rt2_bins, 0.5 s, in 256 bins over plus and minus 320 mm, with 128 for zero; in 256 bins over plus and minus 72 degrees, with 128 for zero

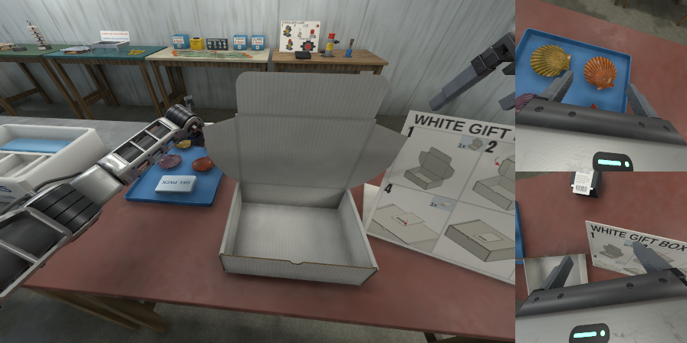R 448 -330 318, 47 4 -88, 8 -100 0, 110. L 695 217 70, 71 -1 -71, -1 -100 0, 96. Base. Head 3 42. Camera 123 5 441, 74 4 -67, 6 -100 0

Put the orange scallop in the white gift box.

0 128 128 128 128 128 128 0 135 128 122 128 128 128 32 128 128 128 128 128
